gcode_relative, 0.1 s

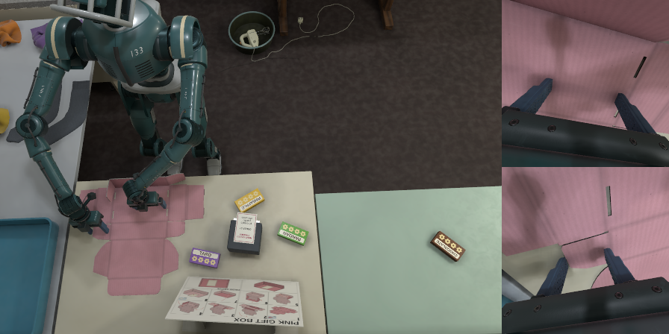R 619 -180 18, 24 12 -96, -6 99 10, 60. L 512 18 15, 1 0 -100, -8 100 0, 104. Base. Camera 917 528 1512, -36 -7 -93, -4 100 -5

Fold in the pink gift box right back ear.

T1 G91 G1 X0.2 Y1.1 Z3.1
T2 G91 G1 X0.0 Y0.0 Z0.0 A0.0 B0.0 C0.0 S104.0
